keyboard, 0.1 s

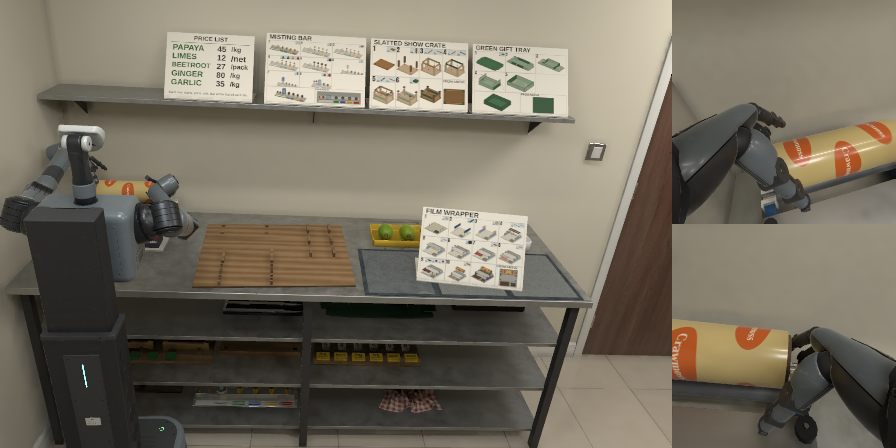R -748 998 2272, -49 82 29, 21 -21 96, 71, tips 17 -13 122, 29 105 124, 6 44 75, -13 40 67. L -1013 902 2260, 50 85 17, 14 11 -98, 72, tips 17 13 122, 29 -105 124, 6 -44 75, -13 -40 67. Base. Camera 1131, 2 43 90, 100 -6 0

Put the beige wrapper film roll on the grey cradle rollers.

R> d7 r8 w1
